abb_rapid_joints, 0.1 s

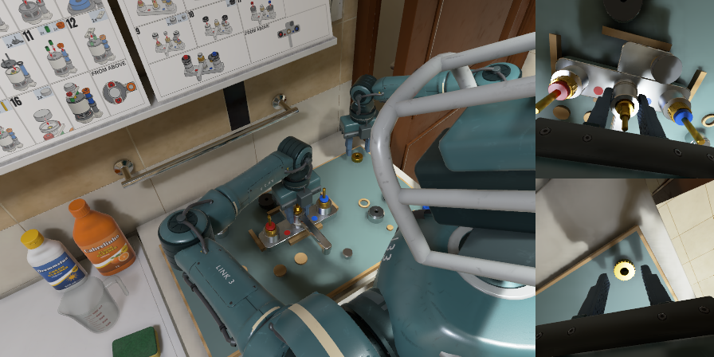R joints 94 38 -114 69 -79 72 -133, 568 -288 887, 0 0 -100, -33 -94 0, 47. L joints 85 13 -94 87 -95 84 -106, 457 1 902, 0 0 -100, 0 -100 0, 36. Torso joints 397. Base. Camera -57 310 1661, 63 -29 -72, -50 -86 -9
T_ROB_R: MoveAbsJ [94.4,38.0,-113.6,68.5,-78.9,71.9,-132.7], vmax, fine, tool0;
T_ROB_R: g_MoveTo 47.4;
T_ROB_L: MoveAbsJ [84.5,13.4,-94.2,86.8,-95.1,84.5,-106.2], vmax, fine, tool0;
T_ROB_L: g_MoveTo 35.5;
Set_torso [397.3];
Set_base [0.0,0.0,0.0];

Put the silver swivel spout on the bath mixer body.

T_ROB_L: MoveAbsJ [84.4,13.4,-94.2,86.8,-95.1,84.4,-105.8], vmax, fine, tool0;
T_ROB_L: g_MoveTo 50.5;
Set_base [0.1,0.1,0.0];
